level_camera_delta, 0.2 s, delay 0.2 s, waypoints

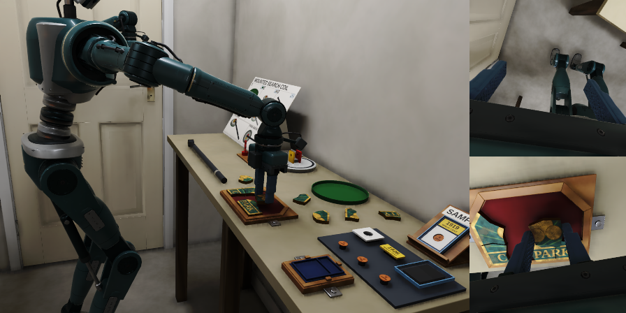R 92 350 843, 0 100 -1, 45 -1 -89, 40. L -455 115 1634, 1 100 1, 57 1 -82, 110. Base. Camera 392, 1 29 96, 100 -5 0

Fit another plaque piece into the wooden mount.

R501508501500500500494 L500500500499500501500 B500500500
